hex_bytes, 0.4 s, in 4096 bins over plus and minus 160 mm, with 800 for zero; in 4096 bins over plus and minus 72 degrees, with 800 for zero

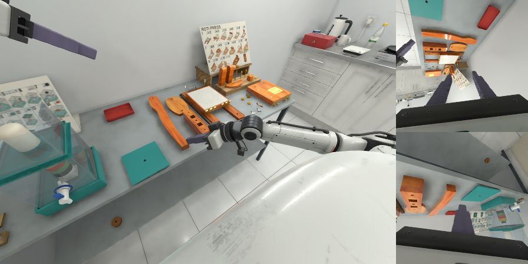R -34 453 385, -76 58 30, -52 -25 -82, 0. L -299 114 405, 31 60 74, -87 -15 48, 61. Base. Head -32 46. Camera 574, 0 72 69, 100 0 0

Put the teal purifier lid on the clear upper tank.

69C7AB9B891A7C97FAFFF800800800800800800853800800800800800
